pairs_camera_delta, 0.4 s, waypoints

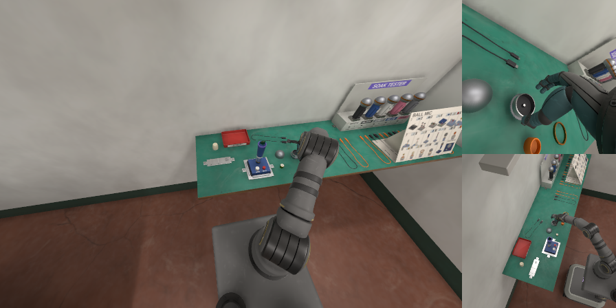R 404 -29 926, 0 63 78, 50 -67 54, 60, tips 12 3 104, 20 76 105, 6 76 105. Base. Camera 1557, 0 -63 -78

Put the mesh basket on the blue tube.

position x=+2 y=+20 z=+28 grip=-1 thumb thumb_x=+0 thumb_y=+0 thumb_z=+0 index index_x=+0 index_y=+0 index_z=+0 middle middle_x=+0 middle_y=+0 middle_z=+0 | base forward=+0 left=+0 turn_left=+0.0
